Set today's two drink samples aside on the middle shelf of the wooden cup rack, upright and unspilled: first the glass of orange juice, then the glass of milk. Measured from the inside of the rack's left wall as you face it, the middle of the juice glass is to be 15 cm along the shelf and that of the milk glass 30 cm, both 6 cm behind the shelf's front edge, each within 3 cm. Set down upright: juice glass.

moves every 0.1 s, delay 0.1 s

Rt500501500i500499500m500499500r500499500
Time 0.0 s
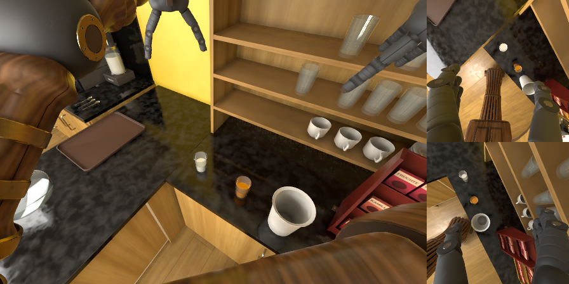C548 R580543336491590543581481556126t500425645i523574647m500574647r477574647e634507242 L476549380500600500598500521126t500576645i523426647m500426647r477426647e460517300

R499501499498501502500t500505500i500495500m500495500r500495500
R497503499495503505500
R494507501492506510500t500504500i500496500m500496500r500496500 L500500500
R492511501488509515500t500502501i500499500m500499500r500499500
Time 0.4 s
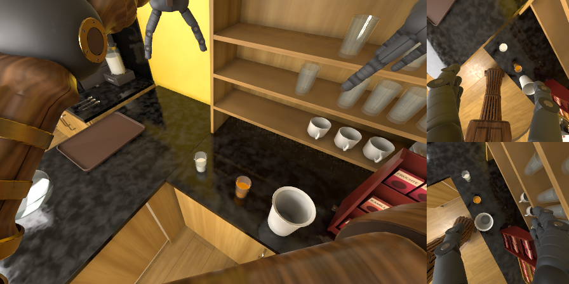C548 R579544336488591539584489554121t500429645i523569647m500569647r477569647e633506243 L476549380500600500598500520126t500576645i523426647m500426647r477426647e460517300

R490515502483512519500t500508502i500496501m500496501r500496501
R488518502478514522500t500501500i500499500m500499500r500499500
R486520503475514524500t500505502i500497501m500497501r500497501
R485520503474515525500t500497498i500502499m500502499r500502499
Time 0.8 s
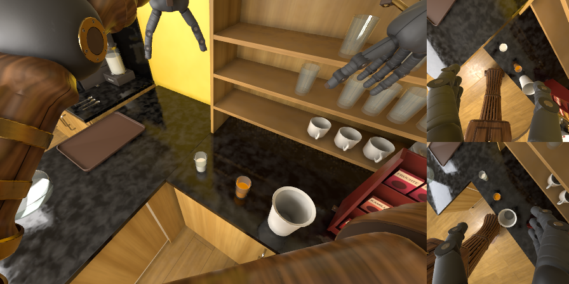C548 R573552336461591513589534531115t500433646i523566647m500566647r477566647e637513255 L476549380500600500598500520126t500576645i523426647m500426647r477426647e460517300

R484521503473515525500t500502500i500499500m500499500r500499500
R484521503473515524500t500505500i500498500m500498500r500498500 L500499499
R484521503472514523500t500498499i500501500m500501500r500501500
R483521503472513523500i500502499m500502499r500502499
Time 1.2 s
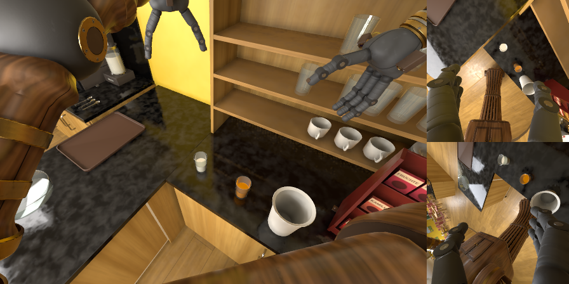C548 R566560337434575493575566495112t500435646i523565647m500565647r477565647e641525263 L476549380500600500598500520126t500576645i523426647m500426647r477426647e460517300

R482521504471513523500
R482521504470513523500
R484520504471511522500
R485519504473510521500e501555504
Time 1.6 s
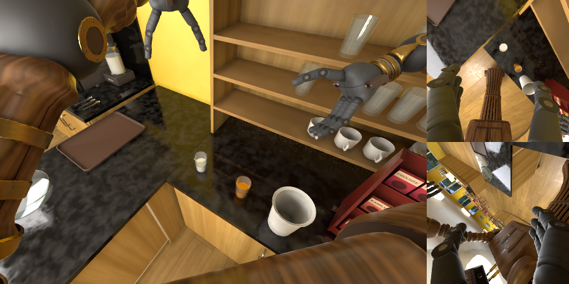C548 R558568339410541482544575450118t500431645i523568646m500568646r477568646e644546270 L476549380500600500598500520126t500576645i523426647m500426647r477426647e460517300

R484519504473510520500
R483519504471509521500
R482520504470509522500
R482521505470509522500
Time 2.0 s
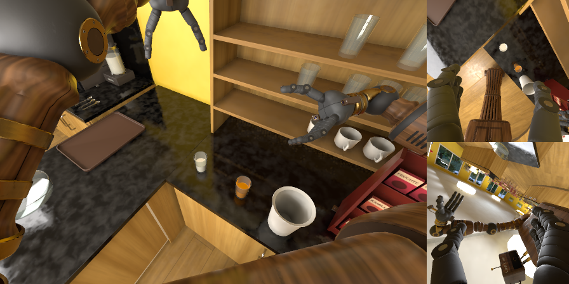C548 R551576341401502486513554417118t500431645i523568646m500568646r477568646e643572271 L476549380500600500598500520126t500576645i523426647m500426647r477426647e460518300

R483522505469509522500
R483522505469508523500
R483521504469507523500
R483521504469507523500
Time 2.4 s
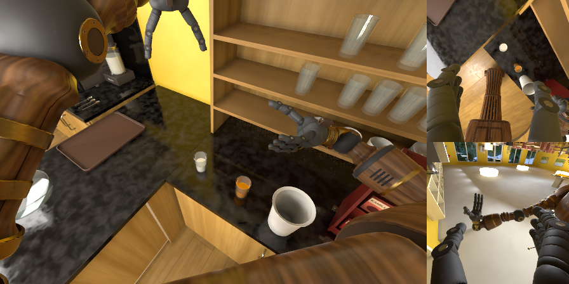C548 R544585344406466506490510401119t500431645i523568646m500568646r477568646e635600263 L476549380500600500598500520126t500576645i523426647m500426647r477426647e460518300

R484522504469506523500
R485522504469506523500
R485522504469505523500
R486523504469505523500
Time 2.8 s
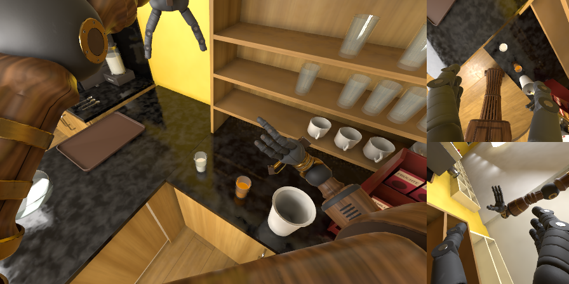C548 R537594346425445536487459410119t500431645i523568646m500568646r477568646e617624248 L476549380500600500598500520126t500576645i523426647m500426647r477426647e460518300

R488524504469505524500
R489526504470504525500
R490528504471503525500
R492530504471502526500
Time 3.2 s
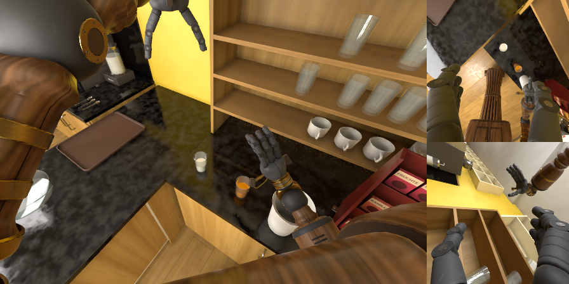C548 R533606349450445566505421439119t500431645i523568646m500568646r477568646e592638231 L476549380500600500598500520126t500576645i523426647m500426647r477426647e460518300

R493532504472501528500
R495536503474500529500
R497540503476499530500
R498543501477498531500
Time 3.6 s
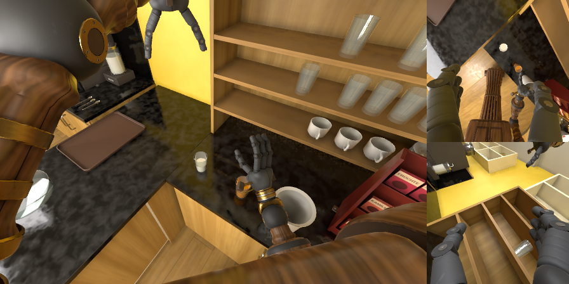C548 R530621351471460587542413474119t500431645i523568646m500568646r477568646e567641217 L476549380500600500598500520126t500576645i523426647m500426647r477426647e460518300

R500546500479497532500 L501499499
R503549499480497534500
R505550497480498534500 L501500501
R506548494480500533500
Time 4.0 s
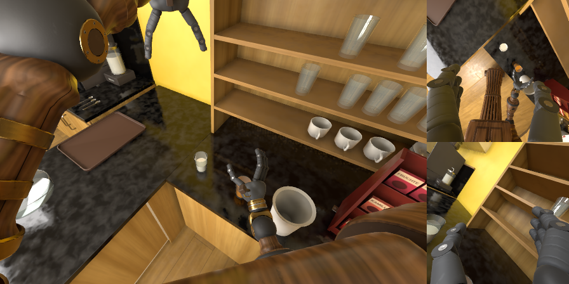C548 R531642351484478596581441501119t500431645i523568646m500568646r477568646e556640213 L476549380500600500598500520126t500576645i523426647m500426647r477426647e460518301

R506543490480501530500
R506537487482501526500
R506530486485501522500
R505522488488500517500
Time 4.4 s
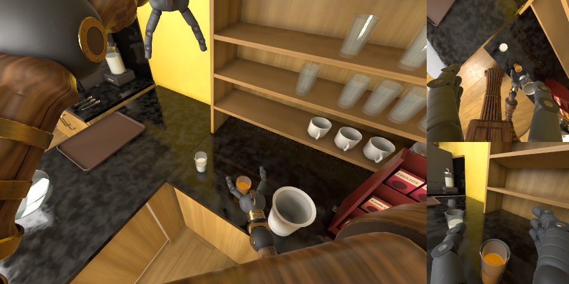C548 R534661347489500599598482511119t500431645i523568646m500568646r477568646e554638208 L476549380500600500598500520126t500576645i523426647m500426647r477426647e460517300

R503514492491500511500
R502508496495500506500
R501505497497500503500
hold
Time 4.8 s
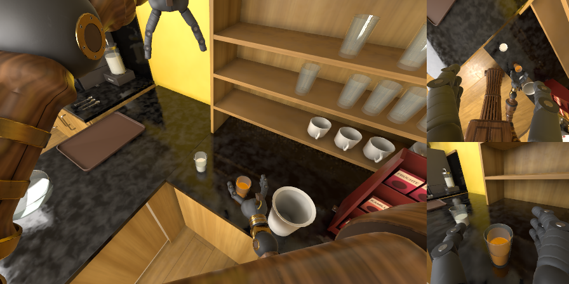C548 R535667344488510599599499512119t500431645i523568646m500568646r477568646e556637205 L476549380500600500598500520126t500576645i523426647m500426647r477426647e460516300

hold
R500499500500500500500
hold
hold
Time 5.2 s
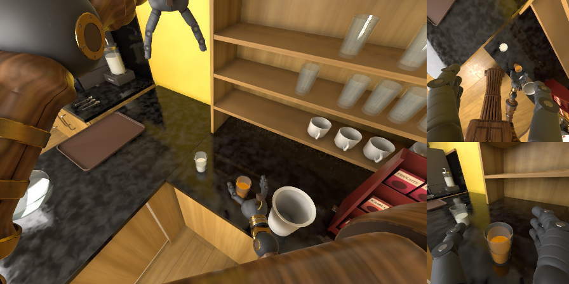C548 R535667344488511599599500512119t500431645i523568646m500568646r477568646e557636205 L476549380500600500598500520126t500576645i523426647m500426647r477426647e460516300

R499504500t500507499i500492500m500492500r500492500
R499509501t500512499i500487500m500487500r500487500
R499517503t500511500i500487500m500487500r500487500
R499524506t500508500i500488500m500488500r500488500
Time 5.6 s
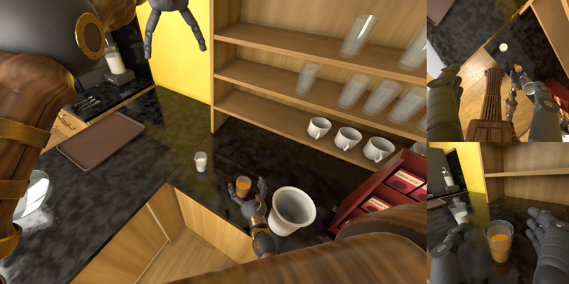C548 R535670344488511599599500512101t500439645i523558646m500558646r477558646e557637206 L475549380500600500598500520126t500576645i523426647m500426647r477426647e460516300

R499528507t500505500i500487500m500487500r500487500
R499529507t500505500i500487500m500487500r500487500
R498525507t500507500i500488500m500488500r500488500
R498519506t500508500i500488500m500488500r500488500
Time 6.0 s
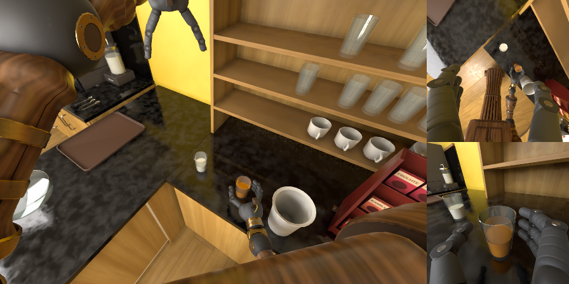C548 R534682347488511599599500512081t500445645i523544646m500544646r477544646e557640212 L476549380500600500598500520126t500576645i523426647m500426647r477426647e460516300

R499512505500500500500t500510500i500488500m500488500r500488500
R500506504t500511500i500495500m500495500r500495500
R500503502t500511500i500502500m500501500r500495500
Rt500510500i500504500m500503500r500497500
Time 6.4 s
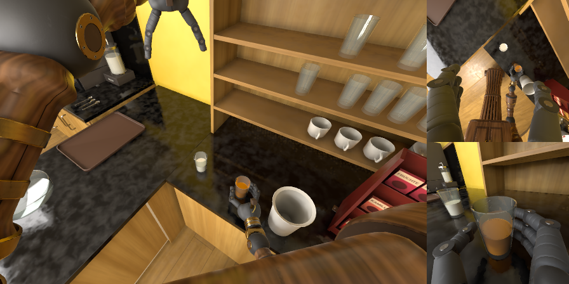C548 R534687349488510599599500512060t500455645i523534647m500534646r477533646e557641217 L476549380500600500598500520126t500576645i523426647m500426647r477426647e460516300

Rt500512500
Rt500504500i500495500m500495500
Rt500511498i500490499m500491499r500493499
Rt500518495i500486498m500487498r500487497
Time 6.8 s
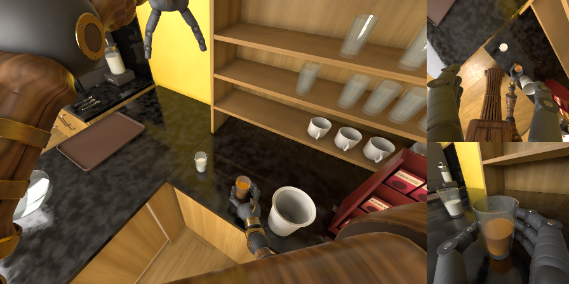C548 R534687350488510599599500512055t500462646i523536647m500534647r477532647e557641218 L476549380500600500598500520126t500576645i523426647m500426647r477426647e460516300

Rt500520495r500487497
Rt500522495i500487498m500487498r500485497
Rt500522495
hold
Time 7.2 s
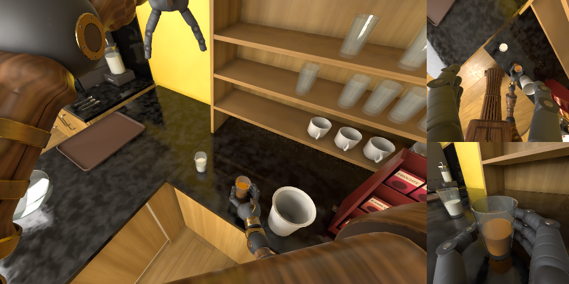C548 R534687349488510599599500512052t500462645i523533646m500532646r477531646e557641217 L476549380500600500598500520126t500576645i523426647m500426647r477426647e460516300

R500499499
R500499498
hold
Rt500521495i500489498m500489498r500487497
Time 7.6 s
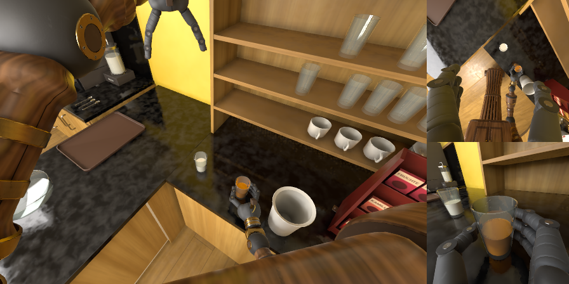C548 R534687349488510599599500512052t500462645i523533647m500532647r477530646e557641217 L476549380500600500598500520126t500576645i523426647m500426647r477426647e460516300

hold
R500499500
R500496500
R500490500
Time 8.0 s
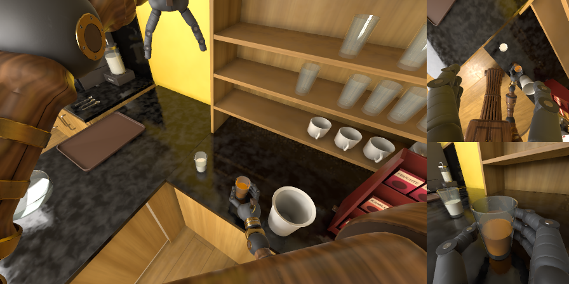C548 R534687349488511599599500512052t500462645i523533647m500532647r477530646e557641217 L476549380500600500598500520126t500576645i523426647m500426647r477426647e460516300

R500484500
R501480501501501500500
R503481503501503500500
R504484506501505500500
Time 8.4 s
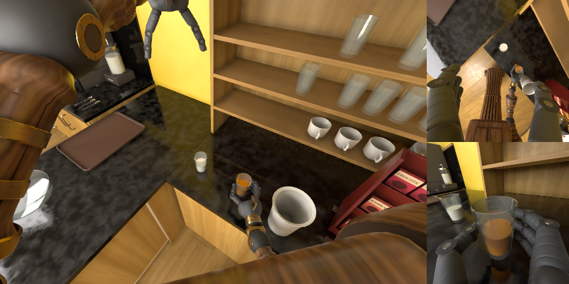C548 R535680350490510599599500511052t500462645i523533647m500532647r477530646e557641215 L475549380500600500598500520126t500576645i523426647m500426647r477426647e460516300

R505488509500506500500
R507489512500507500500
R508489514500507500500
R508489515500506500500
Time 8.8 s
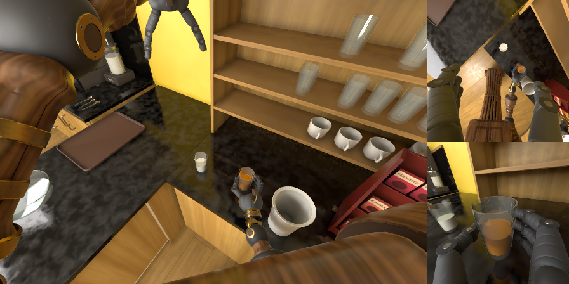C548 R537675354499510600600500501052t500462645i523533647m500532647r477530646e555641216 L475549380500600500598500520126t500576645i523426647m500426647r477426647e460516300

R507486517500506500500
R507483518500506500500
R505480518500505500500
R504479518499504500500
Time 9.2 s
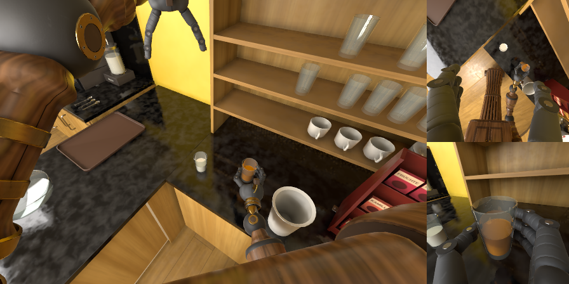C548 R541668363508510599600500492052t500462645i523533647m500532647r477530646e553643223 L475549380500600500598500520126t500576645i523426647m500426647r477426647e460516300

R504475518500503500500
R503471518500502500500
R502469517500502500500
R502465517500502500500
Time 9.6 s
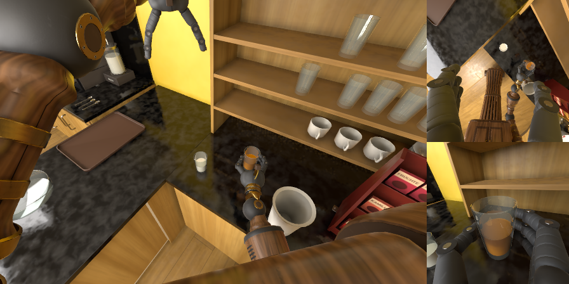C548 R542658370511510599599500489052t500462645i523533647m500532647r477530646e552644228 L475549380500600500598500520126t500576645i523426647m500426647r477426647e460516300

R501460518
R500455519
R499452519
R497449519
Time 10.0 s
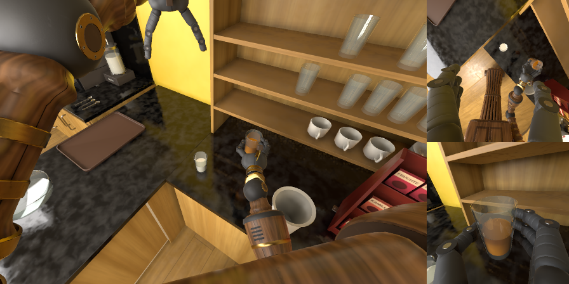C548 R543640379513510599599500487052t500462645i523533647m500532647r477530646e550645236 L476549380500600500598500520126t500576645i523426647m500426647r477426647e460516300

R496448518500499500500
R495447517500498500500
R495447518
R495448518501499500500
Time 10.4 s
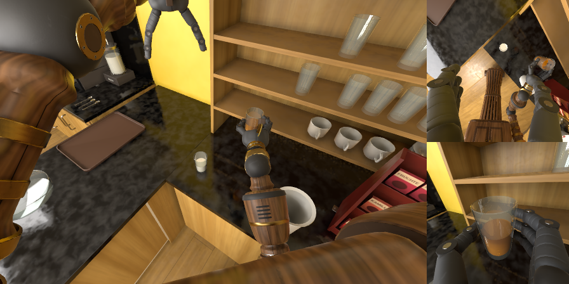C548 R541618387511510599599500489052t500462645i523533647m500532647r477530646e547645249 L476549380500600500598500520126t500576645i523426647m500426647r477426647e460516300

R495449519
R495450521
R495453522
R497459522
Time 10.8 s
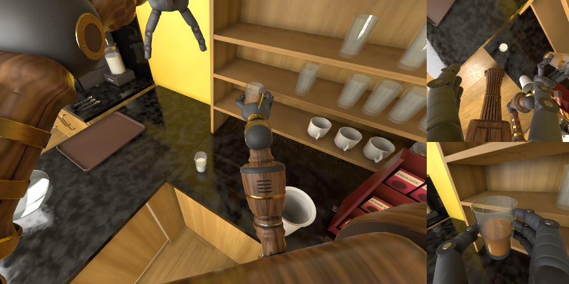C548 R539596396510510599599500489052t500462645i523533647m500532647r477530646e543642267 L476549380500600500598500520126t500576645i523426647m500426647r477426647e460516300

R499467521
R501475518
R501483512
R501490506
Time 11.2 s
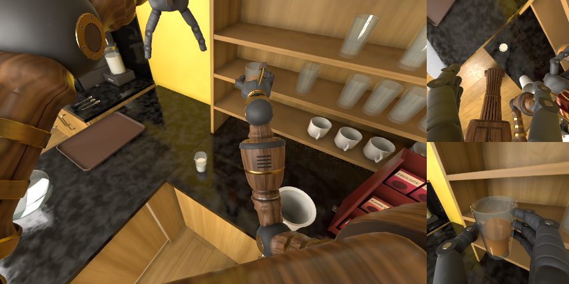C548 R538584405511510599599500489052t500462645i523533647m500532647r477530646e543636283 L476549380500600500598500520126t500576645i523426647m500426647r477426647e460516299

R501495502
R500498500 L500499499
hold
hold
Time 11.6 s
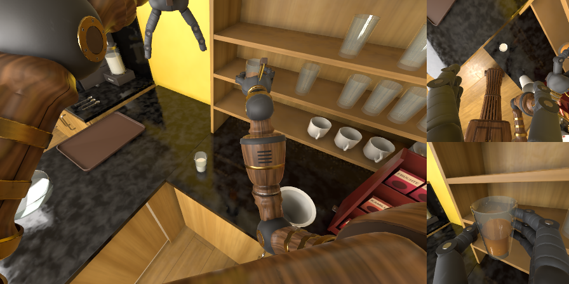C548 R538582406510510599599500489052t500462645i523533647m500532647r477530646e543634286 L476549380500600500598500520126t500576645i523426647m500426647r477426647e460517300

hold
R500499505
R500500512
R501500523
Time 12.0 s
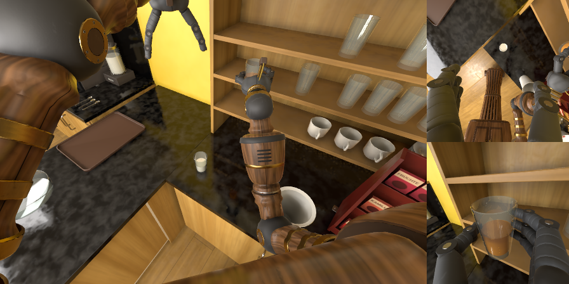C548 R538582408511510599599500489052t500462645i523533647m500532647r477530646e544634287 L476549380500600500598500520126t500576645i523426647m500426647r477426647e460518300

R501501532499500500500
R501502538
R502501538
R502500535
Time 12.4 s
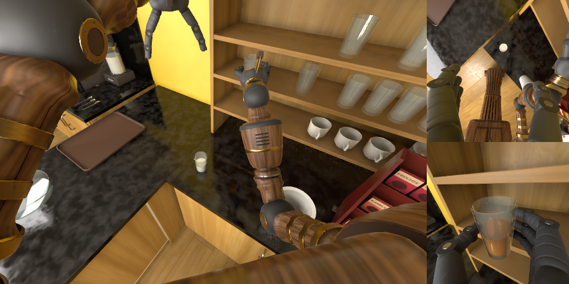C548 R539584423511511599599500489052t500462645i523533647m500532647r477530646e546629296 L476549380500600500598500520126t500576645i523426647m500426647r477426647e460518300

R502500531
R502500528
R502500525
R502502520
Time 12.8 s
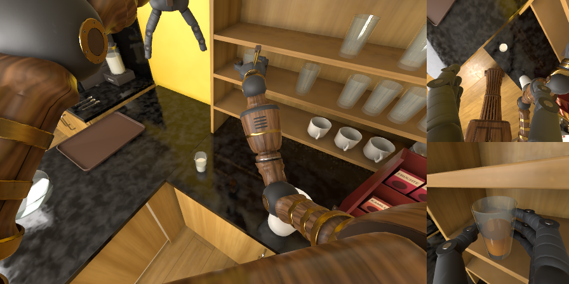C548 R540584437511511599599500489052t500462645i523533647m500532647r477530646e548622305 L476549380500600500598500520126t500576645i523426647m500426647r477426647e460518300

R501505515
R501507509
R500507504
R500506500
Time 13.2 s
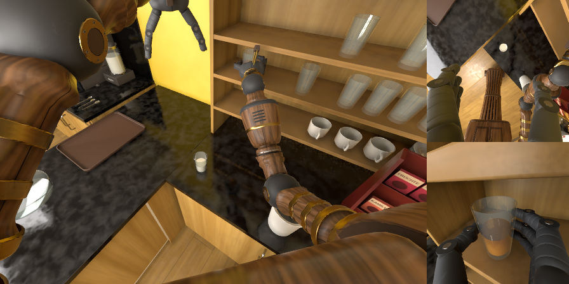C548 R540587443511511599599500489052t500462645i523533647m500532647r477530646e549618309 L476549380500600500598500520126t500576645i523426647m500426647r477426647e460518300

R500503498
hold
hold
hold
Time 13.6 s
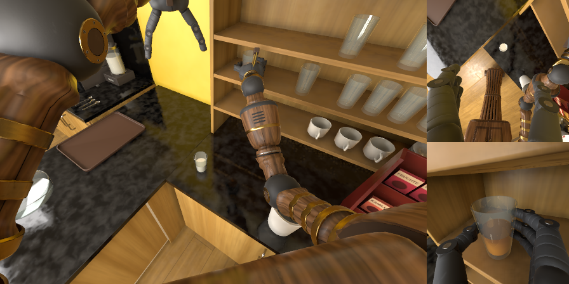C548 R540588443511510599599500489052t500462645i523533647m500532647r477530646e549618309 L476549380500600500598500520126t500576645i523426647m500426647r477426647e460518300

Rt500510498i500494499m500494499r500493499
Rt500501500i500500501m500500501r500500501
R500500499t500499500i500502500m500502500r500502500
R500499500t500498500i500503500m500503500r500503500
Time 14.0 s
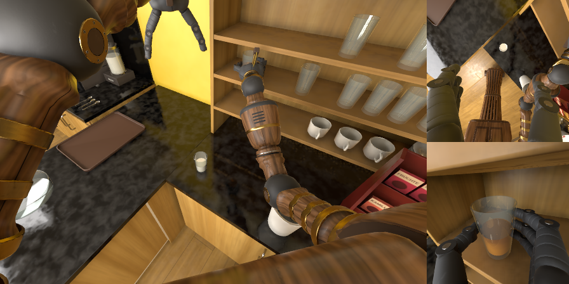C548 R540588443511511599599500489055t500460645i523534647m500533647r477532647e549618309 L476549380500600500598500520126t500576645i523426647m500426647r477426647e460518300

R500499500t500497500i500504499m500504499r500504499
R500499499t500492500i500509500m500510500r500511500
Rt500488500i500512500m500513500r500514500
Rt500492500m500511500r500512500
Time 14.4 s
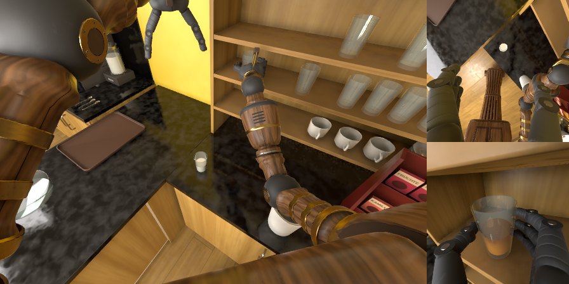C548 R540588443511511599599500489065t500456645i523540647m500539647r477538647e549618309 L476549380500600500598500520126t500576645i523426647m500426647r477426647e460518300

Rt500496500
hold
R500499498t500497500i500504500m500504500r500504500
R499498492t500488500i500512500m500512500r500512500
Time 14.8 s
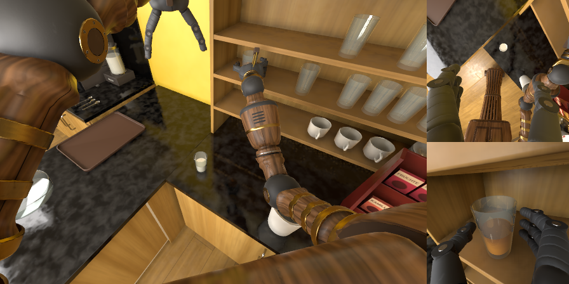C548 R540588443511511599599500489079t500450645i523547647m500547647r477547647e549618309 L476549380500600500598500520126t500576645i523426647m500426647r477426647e460518300

R498497483t500481500i500520500m500518500r500518500
R497497472t500484500m500513500r500513500
R496497462m500510499r500510499
R495498455t500495500
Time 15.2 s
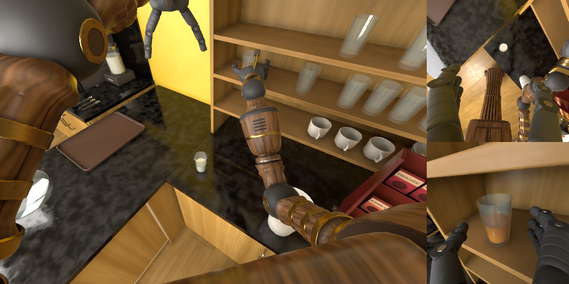C548 R539587434510511599599500490112t500434645i523566647m500564647r477563647e548622304 L476549380500600500598500520126t500576645i523426647m500426647r477426647e460518300

R495499451m500503500r500503500
R494502451501500500500
R494506454502500500500
R493513459504498500500
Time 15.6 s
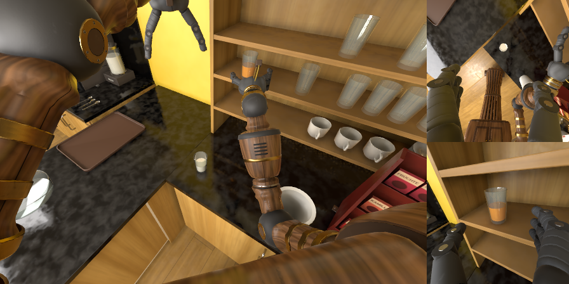C548 R537588413510510599599500490119t500431645i523568647m500568647r477567647e545632290 L476549380500600500598500520126t500576645i523426647m500426647r477426647e460518300

R493520462506497501500
R494529464508495502500
R494536467510493502500
R493542471510493501500
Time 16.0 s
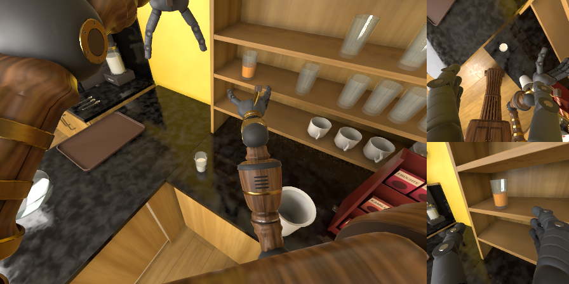C548 R534598397504500600600503496119t500430645i523568647m500567647r477567647e542641269 L476549380500600500598500520126t500576645i523426647m500426647r477426647e460518300

R491546474509492501500
R488548476508492500500
R486547478506492500500
R485543481504491500500
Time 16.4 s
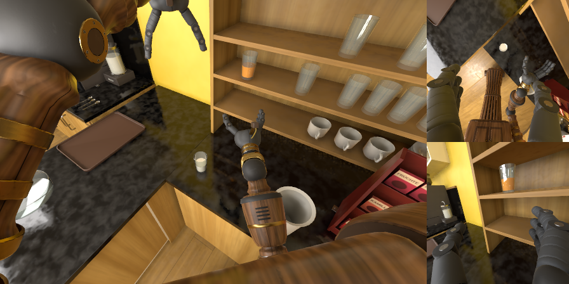C548 R529618386493488599600503508119t500430645i523568647m500567647r477567647e547645248 L476549380500600500598500520126t500576645i523426647m500426647r477426647e460518300

R485540483502492499500
R488532487501494499500
R492521491500495499500
R494515495499496499500
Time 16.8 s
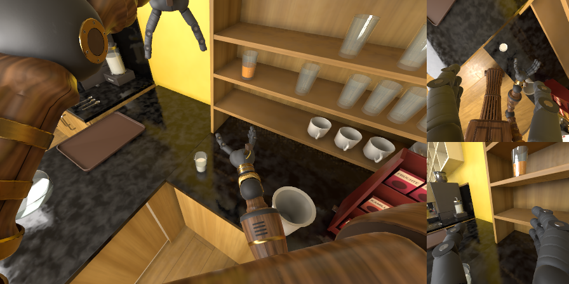C548 R523633379482485597598502518119t500430645i523568647m500567647r477567647e549645238 L476549380500600500598500520126t500576645i523426647m500426647r477426647e460518300

R494513495498496499500
R494513495498496499500
R494512495499496499500
R494512495499497499500
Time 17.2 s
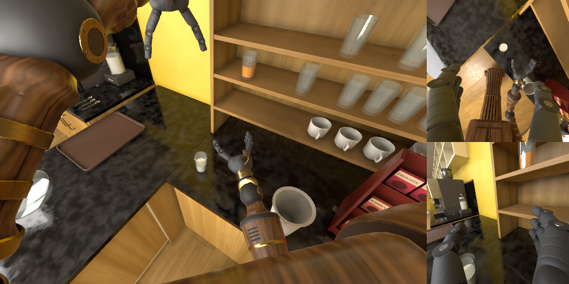C548 R520639376476487596597501524119t500430645i523568647m500567647r477567647e550645236 L476549380500600500598500520126t500576645i523426647m500426647r477426647e460518300

R491517494498495499500
R484529490496492498500
R478539488495489497500
R474543489494487496500
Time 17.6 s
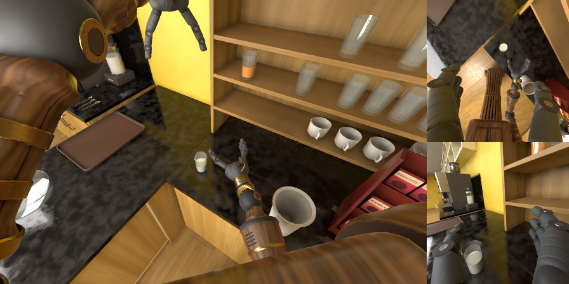C548 R514649373468492594595500532119t500430645i523568647m500567647r477567647e550645235 L476549380500600500598500520126t500576645i523426647m500426647r477426647e460518300

R473542492493487496500
R474539496492488496500
R476533498492489496500
R482525499494491497500
